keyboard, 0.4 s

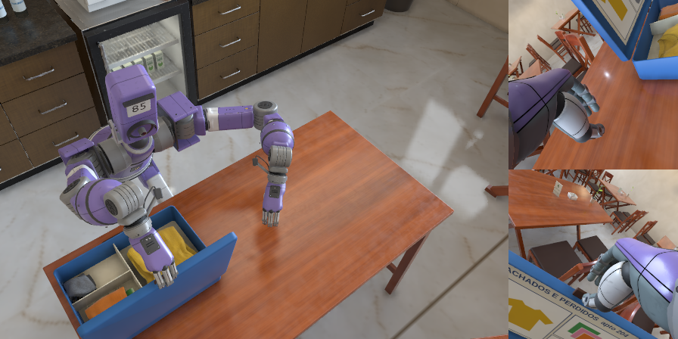R -186 1045 538, 3 100 -4, 61 -5 -79, 22, tips 15 28 124, 21 65 125, 4 66 125, -12 66 122. L 90 1312 884, -1 100 -9, 14 9 99, 22, tips 15 -28 124, 21 -65 125, 4 -66 125, -13 -66 121. Base. Camera 1486, 3 77 64, 100 -3 0

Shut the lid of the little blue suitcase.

R> a1 f5 i1 j1
